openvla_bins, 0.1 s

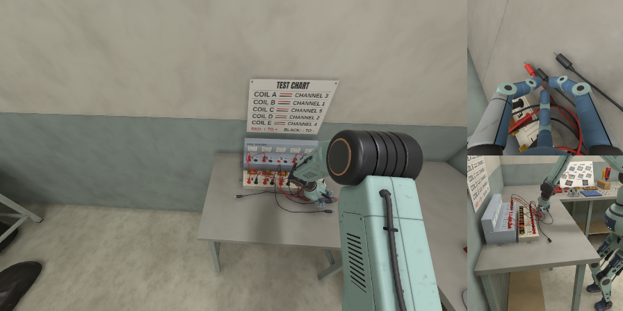R 432 210 750, 67 53 51, -74 53 41, 15, tips 0 -15 147, 14 8 147, -14 7 147. Base. Camera 691, 0 -75 -66

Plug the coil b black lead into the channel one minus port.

131 130 131 128 129 129 26 128 128 128 128 128 128 128 128 128 128 128 128
